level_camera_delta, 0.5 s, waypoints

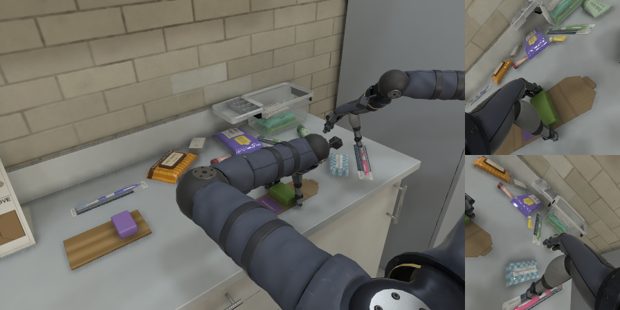R 309 486 871, -4 100 4, -63 -6 78, 96, tips 15 -12 123, 21 106 124, 4 106 125, -13 107 122, -28 104 102. L 119 580 730, 0 100 0, 55 0 -84, 94, tips 15 8 124, 21 -101 126, 4 -101 125, -13 -101 121, -28 -101 104. Base. Camera 600, -3 52 85, 100 6 0

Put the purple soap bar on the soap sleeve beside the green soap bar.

R500500500t500500500i500500500m500500500r500500500l500500500 L491444498500500500499t500500500i500499500m500500500r500500500l500500500 B500500500
